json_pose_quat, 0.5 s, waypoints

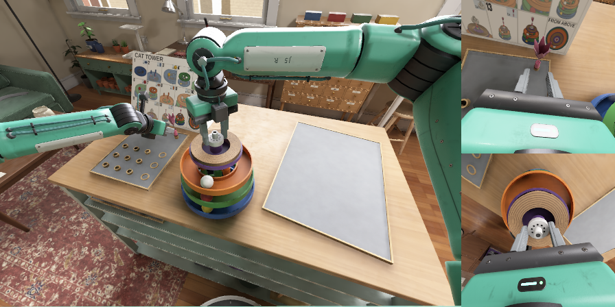R 523 42 231, 0 0 -100, 50 -87 0, 44. L 730 255 91, 67 -24 -71, -35 -94 -1, 35. Base. Camera 137 2 559, 70 0 -71, 0 -100 0
{"right": {"position": [0.523, 0.042, 0.231], "rotation": [0.001, 0.966, 0.260, 0.002], "gripper": 0.044}, "left": {"position": [0.730, 0.255, 0.091], "rotation": [0.063, 0.908, -0.165, 0.379], "gripper": 0.035}, "base": [0.000, 0.000, 0.000]}

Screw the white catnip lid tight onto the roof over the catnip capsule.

{"right": {"position": [0.523, 0.043, 0.227], "rotation": [0.001, 0.974, 0.225, 0.002], "gripper": 0.040}, "left": {"position": [0.730, 0.255, 0.092], "rotation": [0.062, 0.908, -0.166, 0.379]}}
